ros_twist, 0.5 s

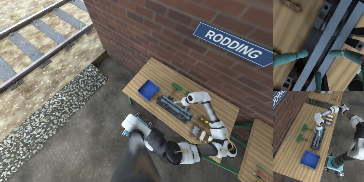R 467 -204 141, 0 0 -100, -100 3 0, 58, tips 0 -35 199, 31 17 199, -31 17 199. Base. Camera 23 25 1119, 28 22 -93, 61 -79 -1

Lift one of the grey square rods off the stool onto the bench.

twist: {linear: {x: 0.000, y: 0.003, z: -0.003}, angular: {x: 0.00, y: 0.01, z: 0.00}}
gripper: {position: 0.057}
thumb: {thumb_x: 0.000, thumb_y: 0.000, thumb_z: 0.000}
index: {index_x: 0.000, index_y: 0.000, index_z: 0.000}
middle: {middle_x: 0.000, middle_y: 0.000, middle_z: 0.000}
cmd_vel: {linear: {x: 0.000, y: 0.000}, angular: {z: 0.000}}
